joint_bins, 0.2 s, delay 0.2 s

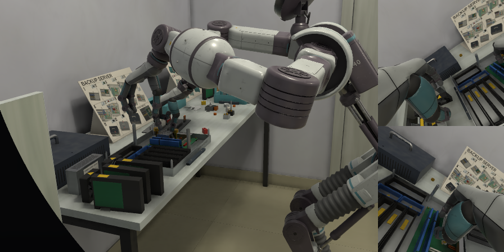R joints 133 8 -104 111 55 -87 111, 643 201 876, 5 1 -100, 100 -5 5, 16, tips 21 33 153, 23 83 155, 9 55 93. L joints 143 93 -94 126 77 -71 35, 591 459 1016, 1 0 -100, -100 1 -1, 63, tips 22 -17 153, 30 -99 154, 6 -100 154. Torso joints 332. Base. Camera -33 1528 1325, 38 -88 -29, -92 -39 -4

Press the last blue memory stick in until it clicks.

128 128 128 127 130 128 127 34 128 128 128 128 128 128 128 128 128 128 128 128 128 128 128 128 134 128 128 128 128 128 128 128 128 128 128 128 128 128
